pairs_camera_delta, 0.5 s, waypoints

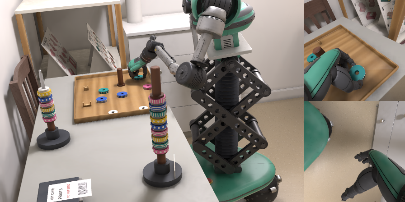R 352 -35 2304, 74 67 11, -54 48 69, 96, tips 15 -12 123, 21 106 124, 4 106 125, -13 107 122, -28 104 102. L -70 -125 1940, 10 70 71, 99 -1 -13, 27, tips 15 -17 125, 15 -73 126, 6 -43 74, -10 -40 66, -22 -39 60. Base. Camera 1460, -7 -91 -41

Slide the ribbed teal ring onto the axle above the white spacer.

R: position x=+0 y=+0 z=+0 thumb thumb_x=+0 thumb_y=+0 thumb_z=+0 index index_x=+0 index_y=+0 index_z=+0 ring ring_x=+0 ring_y=+0 ring_z=+0 | L: position x=-10 y=-53 z=-38 rotation rx=-0.2 ry=-1.6 rz=-0.9 grip=-16 thumb thumb_x=+0 thumb_y=-8 thumb_z=-1 index index_x=+1 index_y=+8 index_z=-2 middle middle_x=+0 middle_y=+0 middle_z=-6 ring ring_x=+0 ring_y=+0 ring_z=-5 little little_x=+1 little_y=+0 little_z=-5 | base forward=+0 left=+0 turn_left=+0.0
